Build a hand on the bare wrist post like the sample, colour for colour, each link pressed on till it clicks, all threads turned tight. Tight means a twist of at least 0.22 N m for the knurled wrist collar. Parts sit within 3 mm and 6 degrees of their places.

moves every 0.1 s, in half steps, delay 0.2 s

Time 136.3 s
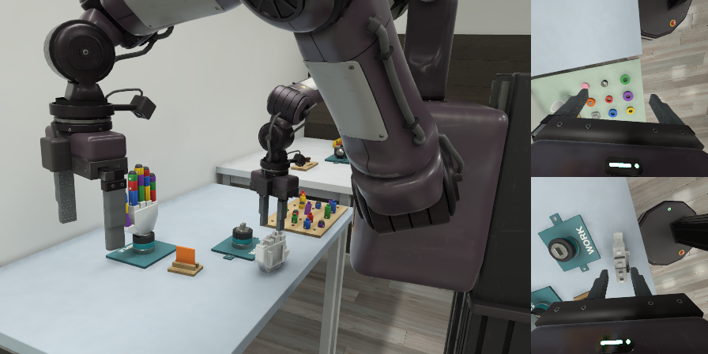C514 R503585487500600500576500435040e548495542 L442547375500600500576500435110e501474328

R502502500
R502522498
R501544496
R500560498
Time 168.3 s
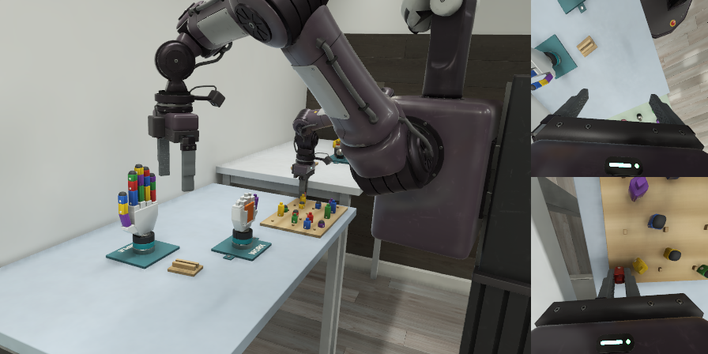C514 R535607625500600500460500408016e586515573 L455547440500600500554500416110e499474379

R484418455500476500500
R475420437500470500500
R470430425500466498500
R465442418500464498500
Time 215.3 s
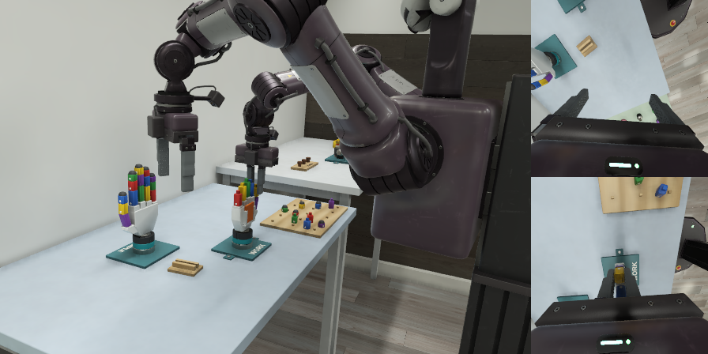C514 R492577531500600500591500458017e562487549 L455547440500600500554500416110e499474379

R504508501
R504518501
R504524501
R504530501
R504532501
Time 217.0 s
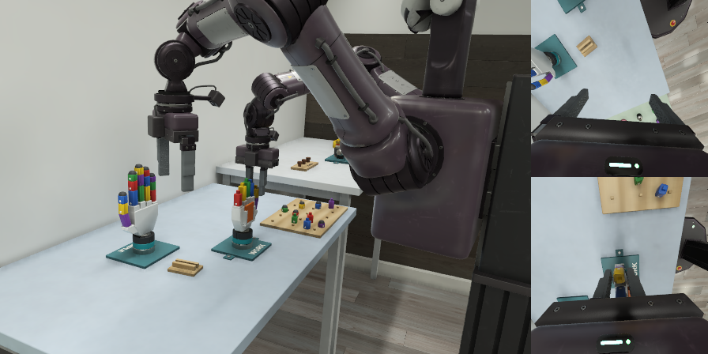C514 R492578531500600501591500458027e562488550 L455547440500600500554500416110e499474379

R504476501
R509454504
R521448517500496502500
R537460535498494500500e538478513
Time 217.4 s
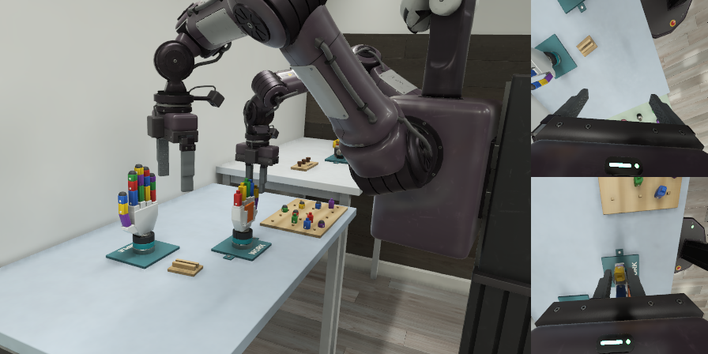C514 R492575531500600501591500458027e563487550 L455547440500600500554500416110e499474379

R555490556498492500500e549488528
R567520567500490500500
R568542569500488500500
R567556567500488500500
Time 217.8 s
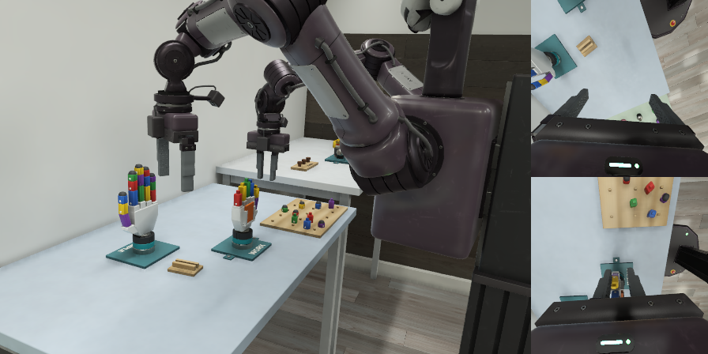C514 R501570540500600500593500462027e572483553 L455547440500600500554500416110e499474379

R563564564500488500500
R558568558500488500500
R554574553502490500500e535546535
R547576546502492500500e527556533
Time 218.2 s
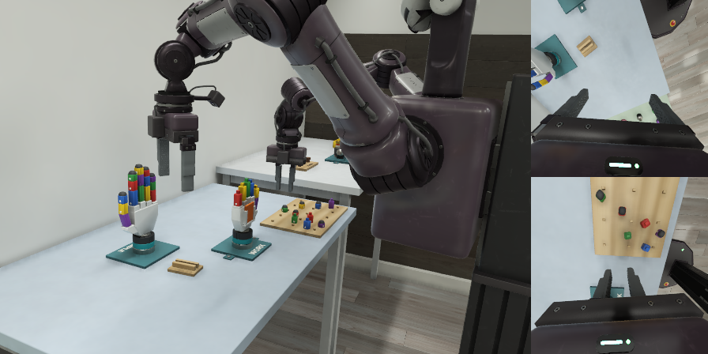C514 R515582555500600499596500471027e585488564 L455547440500600500554500416110e499474379

R534562532e519554527
R519542517500498500500e507536516
R509520506
hold
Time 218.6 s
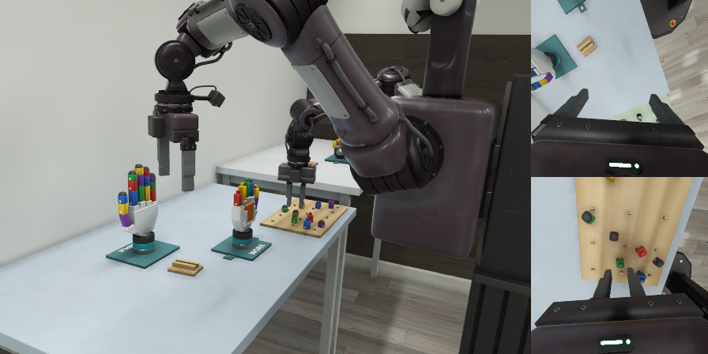C514 R523597564500600500597500476027e592499571 L455547441500600500554500416110e499474379

hold
hold
hold
hold
R500500498
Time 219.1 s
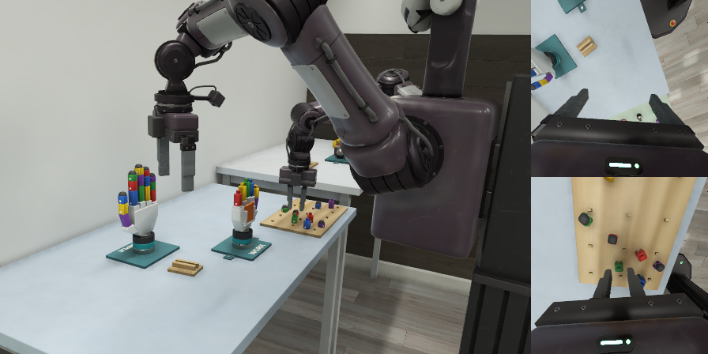C514 R524599564500600500597500476027e593501571 L455547440500600500554500416110e499474379

R498500498
hold
hold
hold
R502512498500502500500
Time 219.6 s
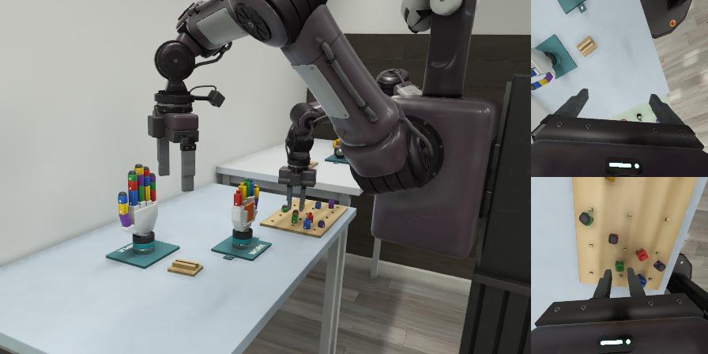C514 R523599564500600500597500476027e592501571 L455547440500600500554500416110e499474379

R502526498e490526506
R502534500e490534508
R502534500500500500473
R500524498
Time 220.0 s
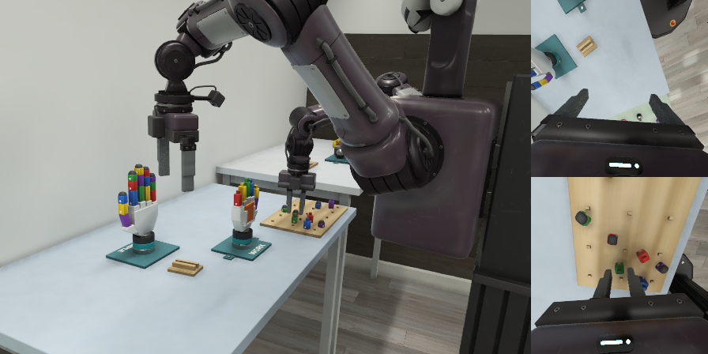C514 R523603564500600500597500475027e591503572 L455547440500600500554500416110e499474379

R500512498
hold
hold
hold
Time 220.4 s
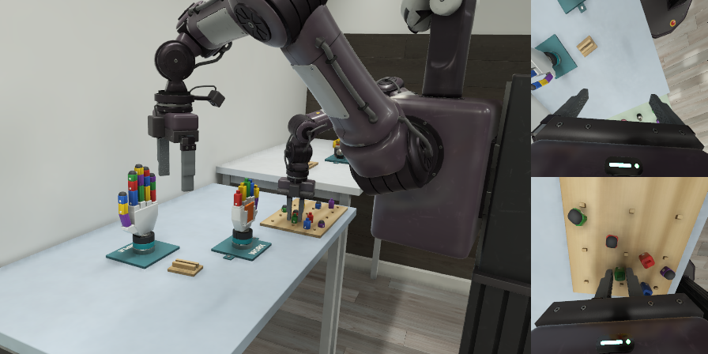C514 R523608564500600500597500475017e590507573 L455547440500600500554500416110e499474379

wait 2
R502476498
R501452496500502500500
R493428486500504500500
R485412476500504500500
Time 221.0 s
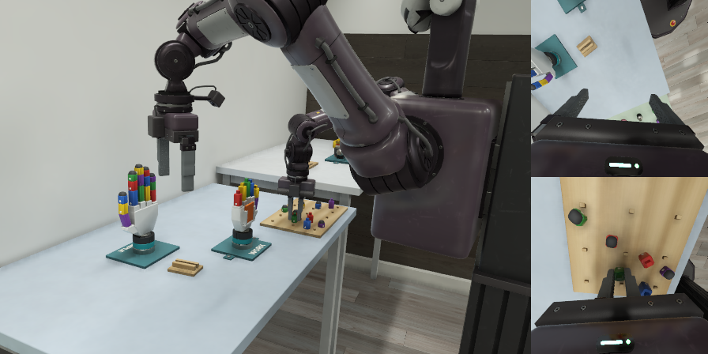C514 R523606564500600500597500475017e591506573 L455547441500600500554500416110e499474379

R475406464500506500500e480454479
R467410454500506500500e466440468
R461416444500506498500e458434458
R457424439500506500500e453440452
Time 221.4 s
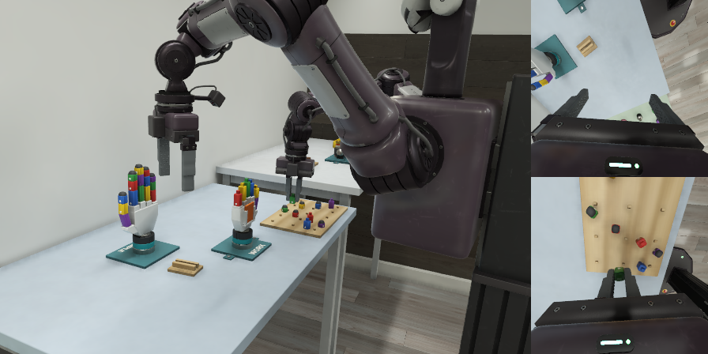C514 R520588559499600500596501472017e591499570 L455547441500600500554500416110e499474379

R453430436500506500500e452444448
R452436434498506500500e449450443
R449442429498508500500e447460443
R446448424500508502500e447462437
